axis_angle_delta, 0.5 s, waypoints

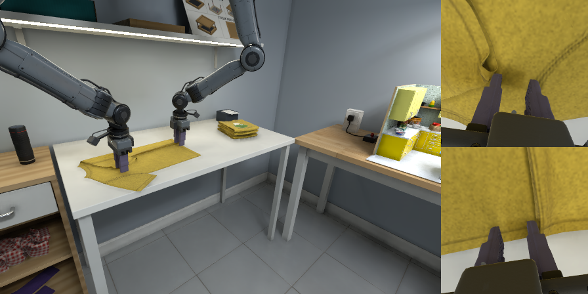R 240 -159 32, 9 1 -100, 99 9 9, 31. L 129 147 31, 8 1 -100, -99 -9 -9, 31. Base. Camera -649 332 417, 70 -60 -38, -64 -77 5

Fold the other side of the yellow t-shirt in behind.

right position: -3.3 -0.3 5.0; rotation: -0.14 0.99 0.00 4.9
left position: -3.2 -0.3 5.0; rotation: -0.13 0.99 0.01 5.0
base: 0.0 0.0 0.0
